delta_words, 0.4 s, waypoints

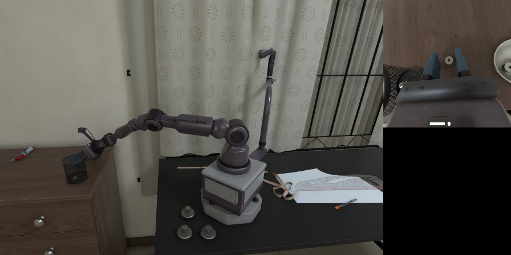R -525 494 879, -86 50 -3, -3 0 100, 34. Camera 607, 0 36 93, 100 -1 0

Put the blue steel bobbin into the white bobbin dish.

R left 12 down 15 away 1 tipaway 0
